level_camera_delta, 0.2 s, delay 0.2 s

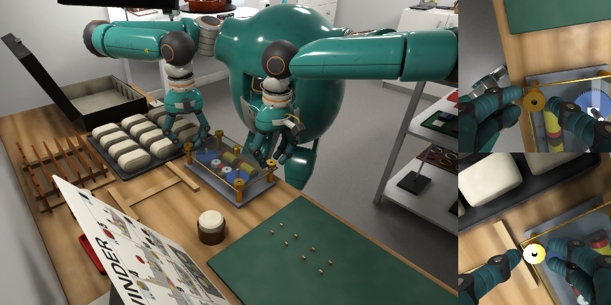R -109 408 643, 0 100 0, 95 0 31, 28, tips 0 -23 145, 12 22 146, -12 22 146. L 97 409 565, 1 100 1, -87 1 -49, 28, tips 0 23 146, 12 -22 147, -12 -22 146. Base. Camera 1291, 0 57 82, 100 1 0

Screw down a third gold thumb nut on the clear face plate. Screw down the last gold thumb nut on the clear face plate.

R500502500500391499499t500502500i500499500m500498500 L500501500499390498499t500497500i500502500m500501500 B500500500
